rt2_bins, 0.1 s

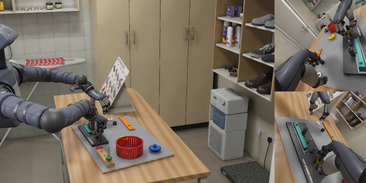R 496 -79 49, 2 3 -100, 64 77 4, 16, tips 15 31 124, 24 61 126, 6 62 126, -10 43 56, -22 42 51. L 535 143 78, 18 -18 -97, -69 68 -26, 45, tips 15 -17 124, 21 -77 126, 4 -77 125, -12 -78 122, -27 -80 109. Base. Camera 399 -1708 828, 18 93 -32, 98 -19 -1

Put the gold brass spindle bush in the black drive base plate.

0 128 128 126 128 130 128 253 128 128 128 128 128 128 128 128 128 128 128 128 128 128 128 128 128 128 128 128 128 135 128 128 128 128 128 128 128 128 128 128 128 128 128 128 128 128 128 128
